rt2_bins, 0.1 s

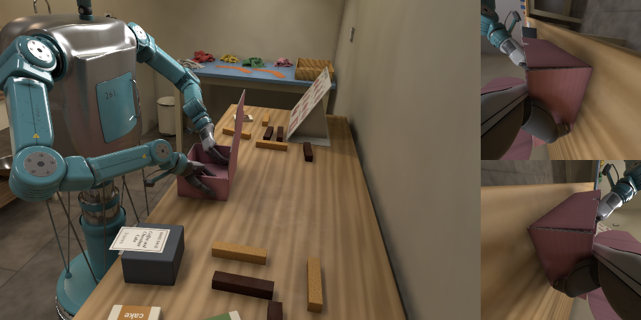R 487 -112 29, 71 -9 -70, 6 100 -7, 7, tips 13 43 123, 21 65 123, 5 66 123. L 462 121 25, 67 17 -72, -18 98 6, 5, tips 13 -36 123, 21 -56 122, 4 -56 124. Base. Camera 729 -913 576, -17 87 -46, 97 22 5

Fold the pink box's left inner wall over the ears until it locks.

0 129 130 133 128 129 137 230 128 126 128 128 129 128 128 130 128 128 128 128 128 128 128 254 128 128 128 128 128 128 128 128 128 128 128 128
